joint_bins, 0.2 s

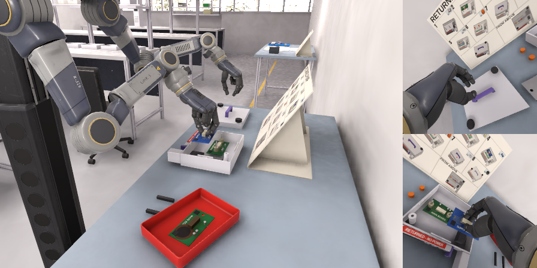R joints 7 30 -62 98 -11 -98 67, 466 -17 105, 5 -2 -100, 96 -26 5, 8, tips 15 35 124, 24 57 125, 6 58 125, -10 42 56, -22 42 51. L joints 61 46 -57 81 50 -71 -17, 558 355 127, 0 0 -100, -97 26 0, 16, tips 15 -32 124, 24 -62 126, 6 -62 125, -10 -40 66, -21 -39 60. Torso joints 681. Base. Camera 504 -794 447, -6 91 -42, 100 7 1

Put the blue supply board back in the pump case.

97 151 142 92 140 135 142 0 128 128 128 128 128 128 128 128 128 128 128 128 128 128 128 128 128 128 128 128 128 128 42 128 128 128 128 128 128 128 128 128 128 128 128 128 128 128 128 128 128 128
